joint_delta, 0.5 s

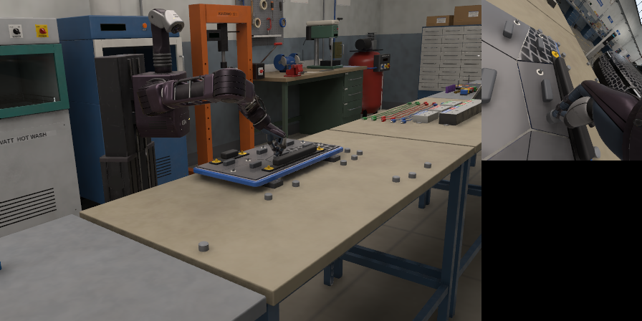R joints 103 29 -114 125 49 -64 91, 447 0 69, 0 0 -100, 94 34 0, 0, tips 12 40 102, 18 37 104, 5 39 104, -8 34 48, -18 34 44. Torso joints 627. Base. Camera 611 -1561 468, -18 95 -26, 98 18 -3

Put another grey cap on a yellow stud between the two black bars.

R562617490565544499464536t501473502i503527502m500524502r500500506l500499505 B500500500
